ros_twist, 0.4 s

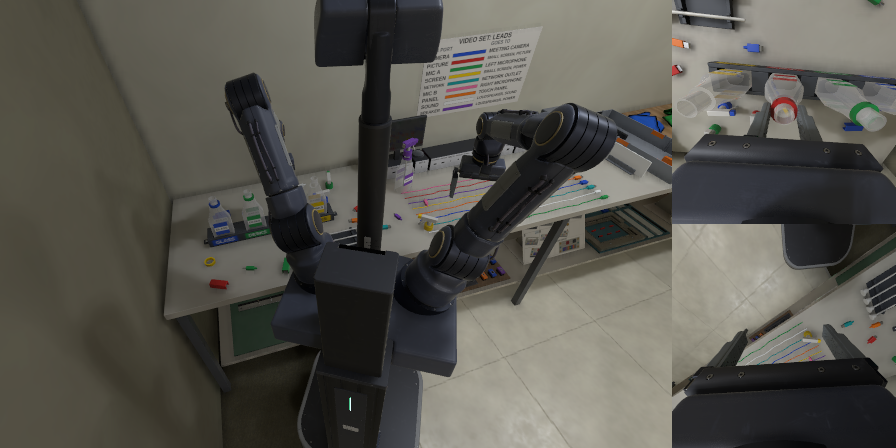R 332 -252 319, 0 0 -100, 0 100 0, 110. L 412 398 196, -2 -1 -100, -51 86 0, 37. Base. Camera -536 -69 970, 70 20 -69, 24 -97 -3

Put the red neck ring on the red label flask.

right_twist: {linear: {x: 0.000, y: 0.000, z: 0.000}, angular: {x: 0.00, y: 0.00, z: 0.00}}
right_gripper: {position: 0.110}
left_twist: {linear: {x: 0.001, y: 0.002, z: -0.023}, angular: {x: 0.00, y: 0.01, z: 0.00}}
left_gripper: {position: 0.050}
cmd_vel: {linear: {x: 0.000, y: 0.000}, angular: {z: 0.000}}
